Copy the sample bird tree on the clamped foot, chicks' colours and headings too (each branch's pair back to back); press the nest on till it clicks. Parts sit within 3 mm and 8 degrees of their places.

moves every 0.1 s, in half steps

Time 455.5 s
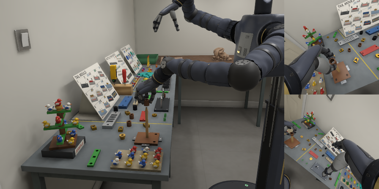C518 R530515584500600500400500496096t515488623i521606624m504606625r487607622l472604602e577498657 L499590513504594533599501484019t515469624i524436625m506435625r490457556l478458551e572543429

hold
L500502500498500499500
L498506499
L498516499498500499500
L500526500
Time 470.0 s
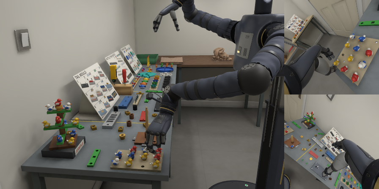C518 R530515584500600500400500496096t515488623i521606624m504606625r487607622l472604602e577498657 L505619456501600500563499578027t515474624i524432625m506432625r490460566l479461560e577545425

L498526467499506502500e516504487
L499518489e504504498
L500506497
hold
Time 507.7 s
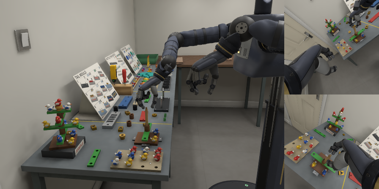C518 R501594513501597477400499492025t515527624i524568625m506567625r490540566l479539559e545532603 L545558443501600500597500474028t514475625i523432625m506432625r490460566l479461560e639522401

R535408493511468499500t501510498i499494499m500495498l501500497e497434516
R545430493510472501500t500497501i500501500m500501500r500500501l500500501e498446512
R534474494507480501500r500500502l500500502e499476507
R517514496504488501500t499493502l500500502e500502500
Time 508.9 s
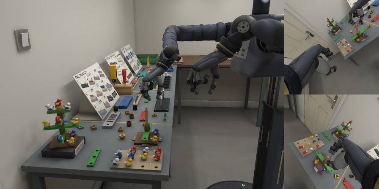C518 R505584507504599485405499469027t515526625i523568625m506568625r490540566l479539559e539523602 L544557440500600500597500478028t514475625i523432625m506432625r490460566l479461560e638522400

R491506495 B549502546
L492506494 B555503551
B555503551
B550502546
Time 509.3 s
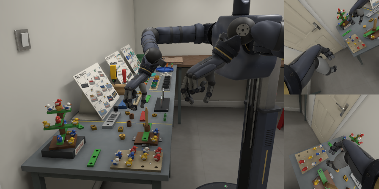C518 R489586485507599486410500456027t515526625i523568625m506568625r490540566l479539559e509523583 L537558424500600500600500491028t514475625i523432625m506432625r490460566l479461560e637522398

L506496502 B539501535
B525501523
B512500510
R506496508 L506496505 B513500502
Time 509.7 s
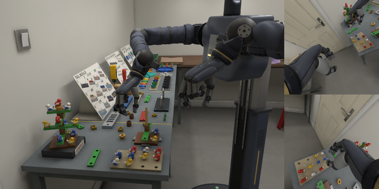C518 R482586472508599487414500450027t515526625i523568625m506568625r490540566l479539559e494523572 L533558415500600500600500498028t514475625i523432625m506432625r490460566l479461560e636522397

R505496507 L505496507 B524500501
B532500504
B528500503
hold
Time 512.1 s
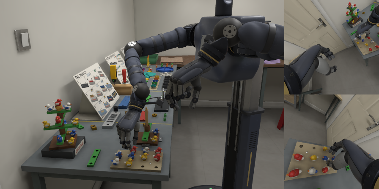C518 R482622470500600500444500417027t515526624i523568625m506568625r490540566l479539559e485540563 L524558411500600500600500499028t514475625i523432625m506432625r490460566l479461560e625523394

hold
hold
hold
hold
hold
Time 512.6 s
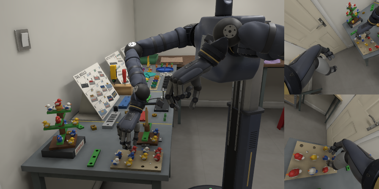C518 R482622470500600500444500417027t515526624i523568625m506568625r490540566l479539559e485540563 L524558412500600500600500499028t514475625i523432625m506432625r490460566l479461560e625523394

R497510497
R494520498
R494526498498498499500
R496526499
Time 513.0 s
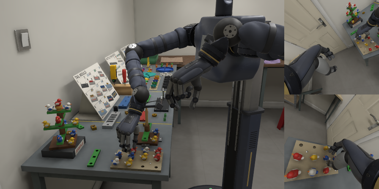C518 R481626469500600499445500417027t515526624i523568625m506568625r490540566l479539559e486543563 L524558411500600500600500499028t514475625i523432625m506432625r490460566l479461560e625523394

R497532500
R497536500
R499532502
R500522500e505508491
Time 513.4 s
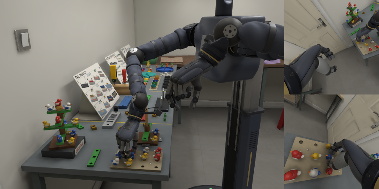C518 R481633469500600499445500417027t515526624i523568625m506568625r490540566l479539559e487548562 L524558411500600500600500499028t514475625i523432625m506432625r490460566l479461560e625523394

Re502500491
hold
hold
Rt500506500i500496501m500495500
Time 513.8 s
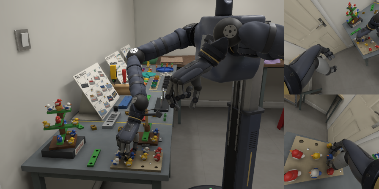C518 R481634469500600499445499417026t515526625i524568625m506568625r490540566l479539559e488548561 L524558412500600500600500499028t514475625i523432625m506432625r490460566l479461560e625522394

R500500500501500498500
Rt500506500i500495500m500494500
R500500500t500500499i500493500m500494500
Ri500493500m500499500
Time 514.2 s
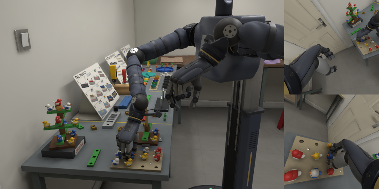C518 R481634469501600500445500417017t515529625i524561626m506561626r490540566l479539559e488547561 L524558412500600500600500499028t514475625i523432625m506432625r490460566l479461560e625522394

Ri500494499m500500499
Rt500506499i500499499m500497499
Rt501511498i499498498m500495498r500500498l500500498
Rt501510498i499499499m500496499r500500497l501500497
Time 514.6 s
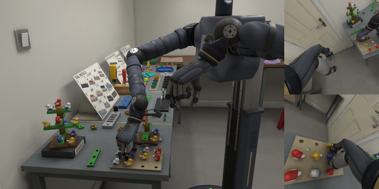C518 R481634469501600500445500417016t515529624i524560626m506561626r490540566l479539559e488547561 L524558411500600500600500499028t514475625i523432625m506432625r490460566l479461560e625522394

Rt501509498i499497499m500496498
Ri499495499m500495498r500500497l501501497
Rt500509498r500500497
Rl500500498
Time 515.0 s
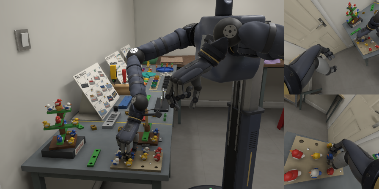C518 R481634469501600500445500417015t515530624i523561626m507561625r490540561l479540555e488547561 L524558411500600500600500499028t514475625i523432625m506432625r490460566l479461560e625522394

Rr500500497l500500498
Rl500500498
R500492500t500510497r500501497l500501498
R500480500m499495498l500501498
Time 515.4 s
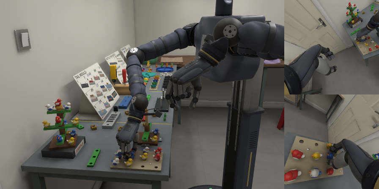C518 R481633469501600500445500417015t515530624i524561626m507561625r490541558l479540553e487547561 L524558411500600500600500499028t514475625i523432625m506432625r490460566l479461560e625522394

R499462502500494500500t500511497
R499446504500484500500m499494498r499501499l500501499
R498434514500474500500i499495498m500494498
R496428530500466500500r500501499e480420533
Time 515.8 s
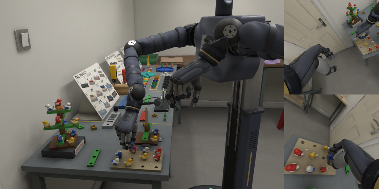C518 R480621471500600500457500410015t515530624i523561626m506561626r490541557l478542551e485538564 L524558411500600500600500499028t514475625i523432625m506432625r490460566l479461560e625522394

R493430546498462499500t500511497i499494498r500501499e483408543
R493442559500462497500t500512497m500494497
R490456568503462497500r500501499e495426550 Le500502500
R488464571501462498500e499458564
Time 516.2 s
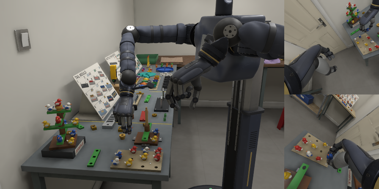C518 R478609484501600501484501401015t515530624i523560625m506560625r490542556l478542551e482521574 L524558412500600500600500499028t514475625i523432625m506432625r490460566l479461560e625522394

R489470569501462498500e500492578 Le498504499
R495472569501460498500e503516583 Le499498502
R502470569500460497500e509526583
R509472570500460497500e511526577
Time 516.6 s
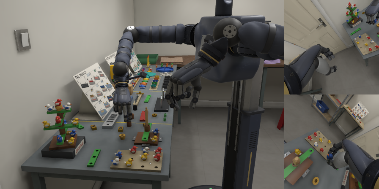C518 R478603499501600501512500401015t515530624i523560625m506560625r490543556l478542551e483522591 L524558412500600500600500499028t514475625i523432625m506432625r490460566l479461560e625523394

R514470564501460498500
R520472561501460498500
R527472559501462498500
R534472557501462498500
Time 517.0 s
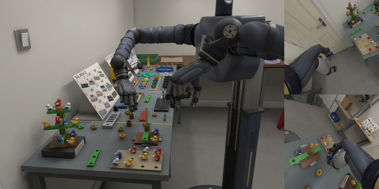C518 R482596511501600501540501408015t515530624i523560625m506560625r490543556l478542551e486524604 L524558411500600500600500499028t514475625i523432625m506432625r490460566l479461560e625523394

R540474555501462498500
R546474551503460500500e510490529
R550480549503460500500e509490523
R553490549503462500500e509496526
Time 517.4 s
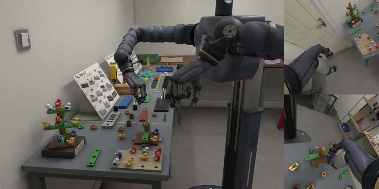C518 R492592522500600502565501424015t515530624i523560625m506560625r490543556l478542551e488523611 L524558412500600500600500499028t514475625i523432625m506432625r490460566l479461560e625523394

R551510548501462498500e509504520
R544534544501462498500
R534558534503462497500
R522574521503462500500
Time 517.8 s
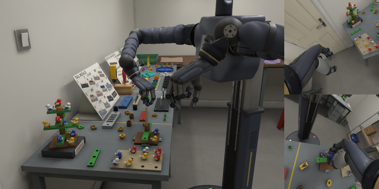C518 R501600531500600503583501445015t515530624i523560625m506560625r490543556l478542551e489526614 L524558412500600500600500499028t514475625i523432625m506432625r490460566l479461560e625523394

R512582510503462500500
R507586504501464498500e486540454
R503576503500470500500
R500558500500482500500
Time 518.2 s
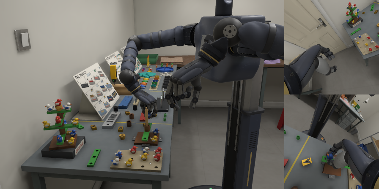C518 R502617532500600503594501467015t515530624i523560625m506560625r490543556l478542551e487535606 L524558411500600500600500499028t514475625i523432625m506432625r490460566l479461560e625523394

R500536500502492501500
R500516500
R500502500499498502500
hold
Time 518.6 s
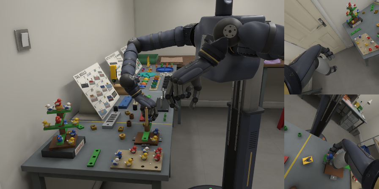C518 R502620532499600503595502469015t515530624i523560625m506560625r490543556l478542551e487538603 L524558412500600500600500499028t514475625i523432625m506432625r490460566l479461560e625523394

hold
R499506502496500499500
R497512503494500498500
R499510502494500498500
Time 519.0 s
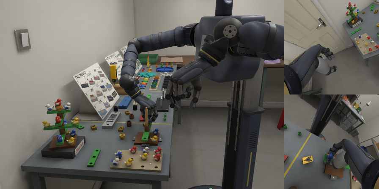C518 R502622532500600501595500469015t515530624i523560625m506560625r490543556l478542551e487539605 L524558412500600500600500499028t514475625i523432625m506432625r490460566l479461560e625523394

R501506498
R503506497
hold
R500504500
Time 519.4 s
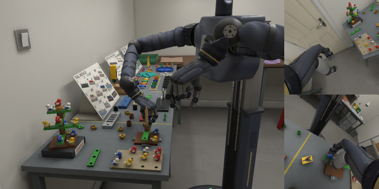C518 R502623531500600500595499469015t515530624i523560625m506560625r490543556l478542551e488540605 L524558411500600500600500499028t514475625i523432625m506432625r490460566l479461560e625523394

R500504500
hold
hold
R500500500
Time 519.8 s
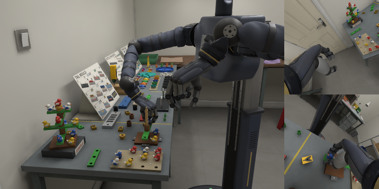C518 R502623531500600500595500469015t515530624i523560625m506560625r490543556l478542551e488540604 L524558412500600500600500499028t514475625i523432625m506432625r490460566l479461560e625523394

hold
Rt499511497i500495498m500493497
R500502500
R500506500t499509498i500496499m500495498
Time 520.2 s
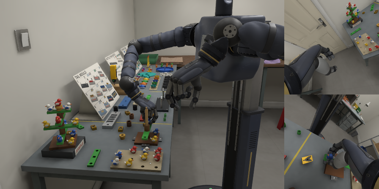C518 R502624531500600500595500469015t515530624i524560625m507560625r490543556l478542551e488540604 L524558412500600500600500499028t514475625i523432625m506432625r490460566l479461560e625523394

Rt500503499i499499500m500498499
Rt500499500i499501500m500501500
Rt500498500i499503500m500502500
Rt500497500i500504500m500503500
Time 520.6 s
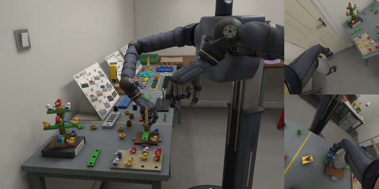C518 R502624531500600500595500469019t515528624i523562625m507562625r490543556l478542551e488541604 L524558412500600500600500499028t514475625i523432625m506432625r490460566l479461560e625523394

Rt500496500i500505500m500504500
Rt500498500i500505500m500505500r500499502l500499501
Ri500503500r500499504l501498503
R500498500l501498506
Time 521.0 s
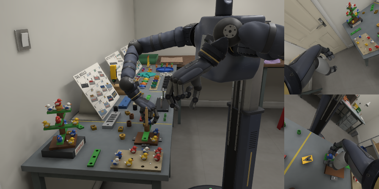C518 R502624531500600500595500469027t515525624i523567625m507567625r490542559l478540553e488541604 L524558412500600500600500499028t514475625i523432625m506432625r490460566l479461560e625523394

R500484500r500499506l500500504
R500466500500502500500l500500502
R500446500500510500500r500500503l500500502e500466521
R500432500500520500500r500500502e503456528
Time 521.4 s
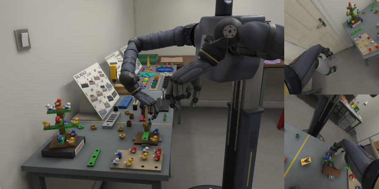C518 R502616531500600500593500465027t515526624i523567625m507568625r490541563l478540557e488537606 L524558411500600500600500499028t514475625i523432625m506432625r490460566l479461560e625523394

R497418497500528500500r500500502
R491410495500534500500l500500502
R479412488500536500500r500500502
R468422479501536498500e504458517
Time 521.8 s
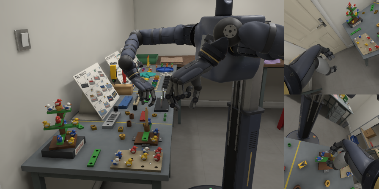C518 R500599530500600500584500445027t515526624i523567625m507568625r490541565l478540559e490528614 L524558412500600500600500499028t514475625i523432625m506432625r490460566l479461560e625523394

R452448467501538498500
R438474459500538500500l501499500
R435502456500536500500
R437520457500536500500
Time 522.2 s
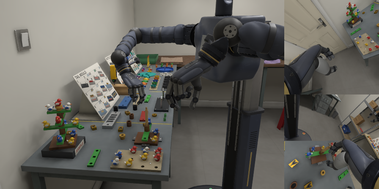C518 R486593521501600500563500422027t515526624i523567625m507568625r490541566l479539560e488524611 L524558411500600500600500499028t514475625i523432625m506432625r490460566l479461560e625523394

R441530456500536500500e487506468
R446532452499538502500
R451532446499538502500
R458534441499536502500
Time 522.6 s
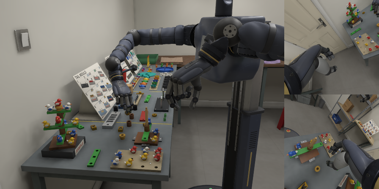C518 R475600510501600500539499408027t515526624i523567625m507568625r490541566l479539560e485527603 L524558412500600500600500499028t514475625i523432625m506432625r490460566l479461560e625523394

R464536436500536503500
R471536432500538503500e486500436
R481534426499538502500e488494433
R487534422499536502500e490488424
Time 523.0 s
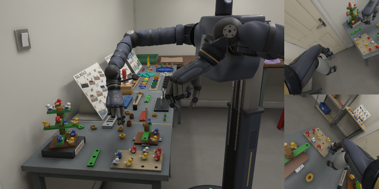C518 R469607495501600500512500401027t515526624i523567625m507568625r490541566l479539560e483528590 L524558412500600500600500499028t514475625i523432625m506432625r490460566l479461560e625522394

R493538418499536502500
R494538417499538502500
R497542417502536501500
R497546422502532501500e510520410
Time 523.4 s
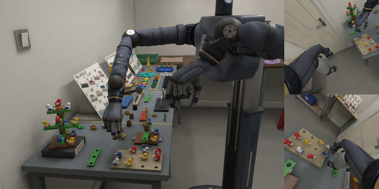C518 R468616477501600501486501401027t515526624i523567625m507568625r490541566l479539560e482525570 L524558412500600500600500499028t514475625i523432625m506432625r490460566l479461560e625522394

R498544446499522502500e511540446
R499540476499512502500e508542478
R498522493e505522494
Re501512498
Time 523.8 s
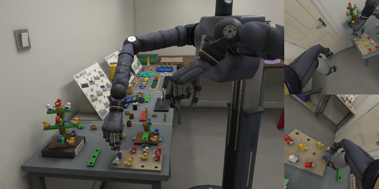C518 R468622472501600500478500402027t515526624i523568625m507568625r490541566l479539560e484533563 L524558412500600500600500499028t514475625i523432625m506432625r490460566l479461560e625523394

hold
hold
R500520500e503526500
R500542500e509548502
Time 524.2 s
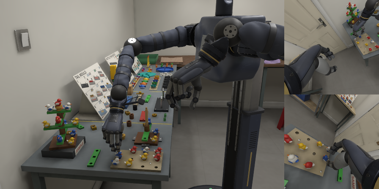C518 R468625472501600500478500402027t515526624i523568625m507568625r490541566l479539560e484535563 L524558411500600500600500499028t514475625i523432625m506432625r490460566l479461560e625523394

R500548500
R498540499
R500528500
R501518498
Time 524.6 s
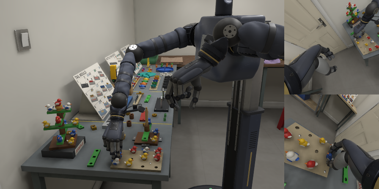C518 R468633471501600500478500402027t515526624i523568625m507568625r490541566l479539560e486543562 L524558411500600500600500499028t514475625i523432625m506432625r490460566l479461560e625522394

R501510498
hold
hold
Rt500505500i500496500m500496500
Ri500495500m500495500
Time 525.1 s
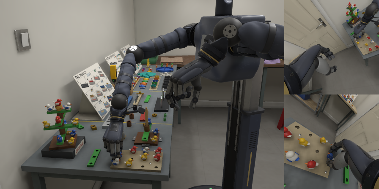C518 R468634471500600500478500402025t515526624i524567625m507567625r490541566l479539560e487544561 L524558412500600500600500499028t514475625i523432625m506432625r490460566l479461560e625522394

Rt500505500i500495500m500495500
Rt500505500i500495500m500495500
Rt500499500i500495500m500495500
Rt500502499i500499499m499499499
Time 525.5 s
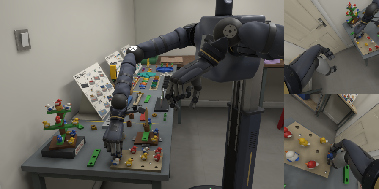C518 R468634471500600500478500402017t515529625i524561626m507562626r490541566l479539560e487544561 L524558412500600500600500499028t514475625i523432625m506432625r490460566l479461560e625522394

Rt501508498i500498499m499498499r500500499l500501499
Rt501514496i499498499m499497498r500500497l500500497
Rt501513496i499496499m500495498
Rt501512497i499494499m500494498r500500497l501500497
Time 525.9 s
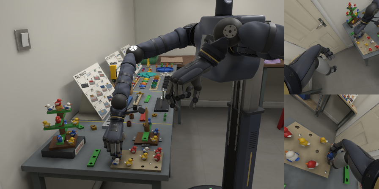C518 R468634471500600500478500402015t515532624i524562625m506562625r490541564l479539557e487544561 L524558412500600500600500499028t514475625i523432625m506432625r490460566l479461560e625522394

Rt501511497i499493498r500500497l501501497
Rm500494497
Ri499494498r499500497l500500498
R500496500r499500497l500500498
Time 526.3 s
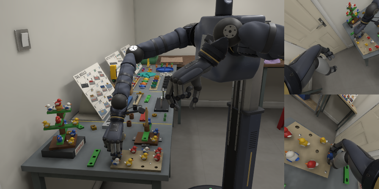C518 R468634471500600500478500402015t515531624i524561625m506562625r490541561l479540554e487544561 L524558411500600500600500499028t514475625i523432625m506432625r490460566l479461560e625522394

R500486500
R499474502500502500500r500501497l500501498
R502464501500512500500e491474511
R503460503500522500500e492480519
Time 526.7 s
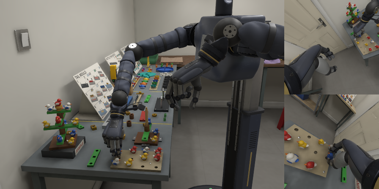C518 R468629471500600500474500403015t515531624i524561625m506562625r490541557l479540552e485541563 L524558411500600500600500499028t514475625i523432625m506432625r490460566l479461560e625523394

R508456506500530500500e492486525
R512454510500536500500r500501499l500501499e494492529
R518458515497538500500e494496532
R525466521497540500500
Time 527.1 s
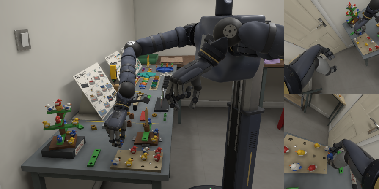C518 R470620473500600499452499412015t515531624i524561625m506562625r490542556l478541551e484539569 L524558412500600500600500499028t514475625i523432625m506432625r490460566l479461560e625522394

R528474523499540502500
R532482524500540500500
R535490527500538500500
R534492528500538500500
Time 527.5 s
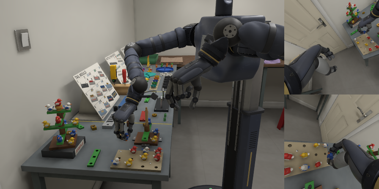C518 R477615479499600498428498430015t515531624i524561625m506562625r490542556l478542551e484542573 L524558411500600500600500499028t514475625i523432625m506432625r490460566l479461560e625523394

R534498528500540500500e504516498
R535500527500540500500e505516491
R538502526500538500500e506520490
R537502528500538500500e509524486
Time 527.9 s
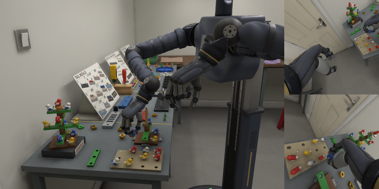C518 R484615485498600498411497454015t515531624i524561625m506562625r490542556l478542551e485546573 L524558412500600500600500499028t514475625i523432625m506432625r490460566l479461560e625523394

R538504529502538501500e509526486
R540506530502538501500e511528483
R541508532500538500500e513530485
R538514529499534502500
